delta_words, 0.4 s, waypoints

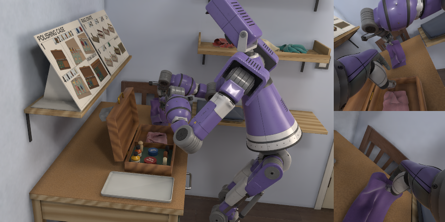R -3 728 1857, 0 100 10, -7 -10 99, 0, tips 15 41 122, 16 57 124, 7 45 63, -10 43 56. L 38 694 1574, -7 98 19, 32 20 -93, 24, tips 15 -20 124, 15 -74 126, 6 -44 74, -10 -40 66. Base. Camera 826, 2 39 92, 100 -5 0

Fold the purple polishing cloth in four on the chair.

R up 2 near 1 tipaway 0t502513495i502487495m500500500r500500500 L right 0 close 1t500500500i500500500m500500499r500499499 B500500500
